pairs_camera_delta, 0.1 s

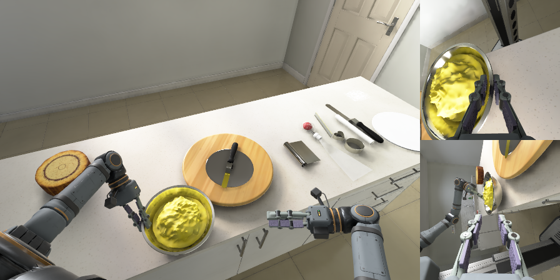R 191 237 653, -95 10 31, 29 71 65, 35. L -218 275 720, 45 89 14, -89 43 12, 13. Camera 1676, 0 -71 -70

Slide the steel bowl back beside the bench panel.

R: position x=-2 y=+0 z=-1 rotation rx=+0.0 ry=+0.0 rz=+0.0 | L: position x=-43 y=+4 z=-3 rotation rx=-0.6 ry=-2.8 rz=-0.8 grip=-13
